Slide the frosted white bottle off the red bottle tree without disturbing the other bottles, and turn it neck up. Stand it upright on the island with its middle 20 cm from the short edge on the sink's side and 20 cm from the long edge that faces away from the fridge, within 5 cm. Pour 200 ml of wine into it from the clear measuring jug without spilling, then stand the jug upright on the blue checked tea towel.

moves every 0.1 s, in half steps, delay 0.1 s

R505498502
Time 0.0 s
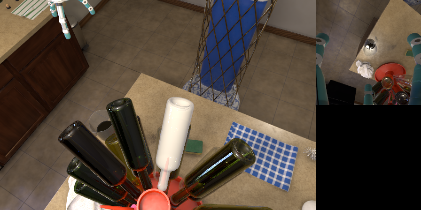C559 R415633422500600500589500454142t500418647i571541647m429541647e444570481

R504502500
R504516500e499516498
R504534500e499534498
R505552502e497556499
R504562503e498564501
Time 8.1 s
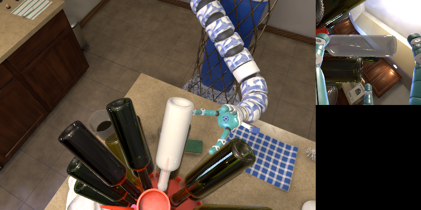C559 R532655326423454455484447583142t500418647i571541647m429541647e572678422

hold
R498496501
R487488495
R467474487499502498500
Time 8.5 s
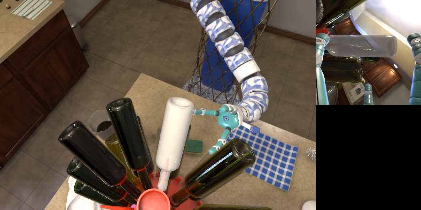C559 R532655326423455455483447583142t500418647i571541647m429541647e572677422

R447462477
R434452467500502496500
R427448464
R427450464501502497500
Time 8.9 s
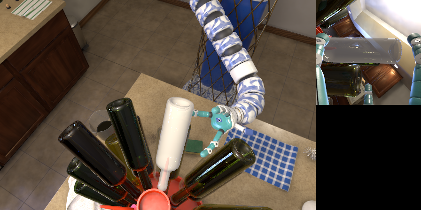C559 R523649322422455456484447583142t500418647i571541647m429541647e568674418

R430456465
R438460467
R447464472
R457472480
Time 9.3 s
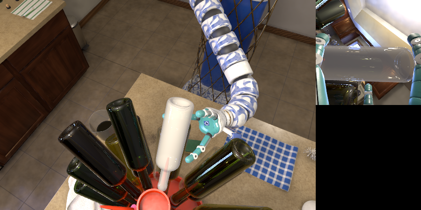C559 R512642316421456457484447584142t500418647i571541647m429541647e562666412

R472484487
R483490492
R492494497
hold
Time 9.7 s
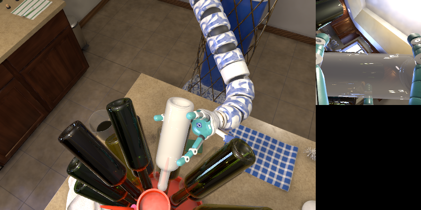C559 R506640313421456457484447583142t500418647i571541647m429541647e559663410

R501496502
hold
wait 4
R503496505
hold
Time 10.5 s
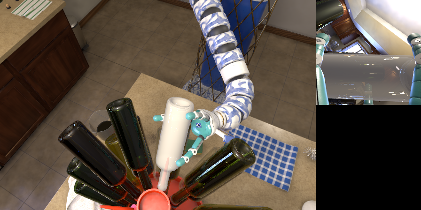C559 R506639313421456457484447583142t500418647i571541647m429541647e558662410

hold
hold
R502498504
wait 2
Rt500500499i498499500m502499500
Rt500511503i487493504m514492504
Rt500512504i487492504m519489506
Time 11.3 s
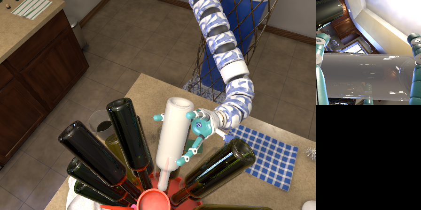C559 R506639313421456457484447583142t500418646i570541647m430541647e558663410

Rt500513503i487493503m519489504
Rt500508501i491495501m519489502
Rt500506500i493496500m519489501
Rt500507500i493496499m519489499
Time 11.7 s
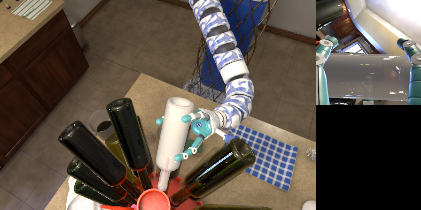C559 R506639313421456457484447583110t500433650i556532650m451528652e558663410

Rt500508500i494496499m519489498
Rt500509499i493496499m519489497
Rt500510499i491497499m518489497
Rt500512498i488497499m518488496
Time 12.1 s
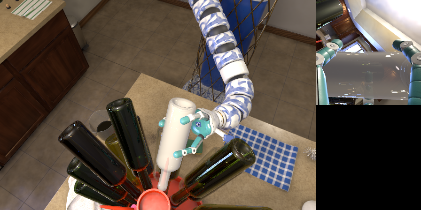C559 R506639313421456457484447583091t500440650i550527649m462522652e558663410

Rt500516498i486497499
Rt500518497i485498498
Rt500521497i484498498
R505494502
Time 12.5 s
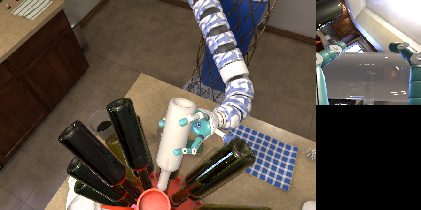C559 R506639313421456457484447583081t500448647i542524648m462523651e558663410

R504490500504500498500
R505482502505500497500
R504474505505500497500
R504462514505500497500
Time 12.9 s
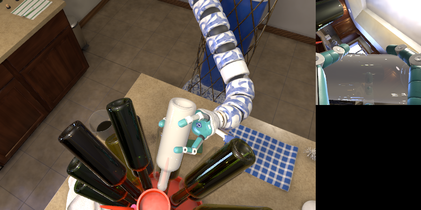C559 R506639312421457456484446583074t500455647i537522647m459524651e558662410

R508452525
R510440535
R514432544e496498537
R515420550e498490538
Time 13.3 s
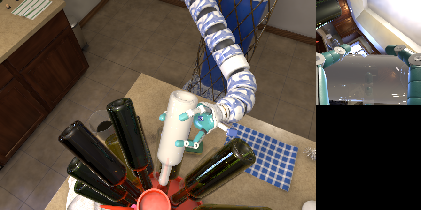C559 R507632315420459455483444581073t500456647i536522647m459524651e557662413

R518412558
R519410559
R518408560
R518410558
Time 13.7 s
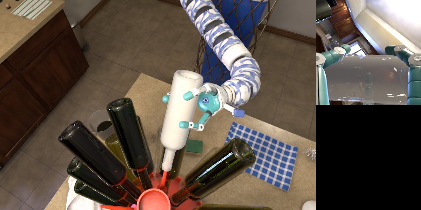C559 R510620323420459455482444581073t500456647i536522647m459524651e558660420

R518412556e531490527
R518422551498504505500e535500519
R516432548495512513500e528506502
R520442546495520522500
